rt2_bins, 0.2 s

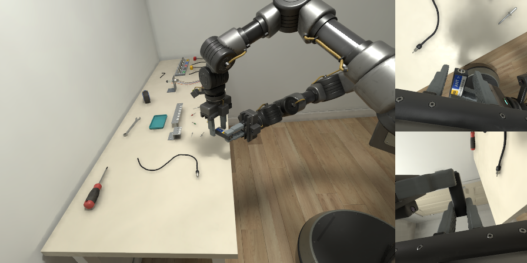R 490 364 125, 15 99 0, 0 0 -100, 19. L 542 364 132, 0 0 -100, 1 -100 0, 46. Camera 49 812 606, 66 -48 -58, -65 -75 -13

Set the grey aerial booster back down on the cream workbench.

0 128 128 128 128 128 128 255 123 128 128 128 127 128 240
